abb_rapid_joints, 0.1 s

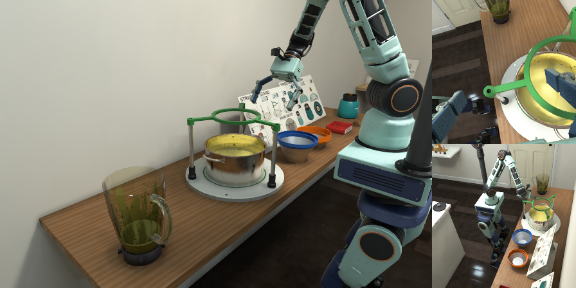R joints -44 27 -74 123 58 86 32, 388 60 303, 0 64 -77, 100 0 1, 138. Torso joints 428. Base. Camera -152 932 564, 63 -68 -37, -74 -67 0
MoveAbsJ [-43.9,26.9,-73.9,123.1,57.7,85.8,31.8], vmax, fine, tool0;
g_MoveTo 137.6;
Set_torso [428.0];
Set_base [0.0,0.0,0.0];

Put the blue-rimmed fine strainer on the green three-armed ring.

MoveAbsJ [-44.3,26.5,-74.2,123.4,57.5,85.6,31.8], vmax, fine, tool0;
g_MoveTo 138.0;
Set_base [-5.3,0.0,0.0];
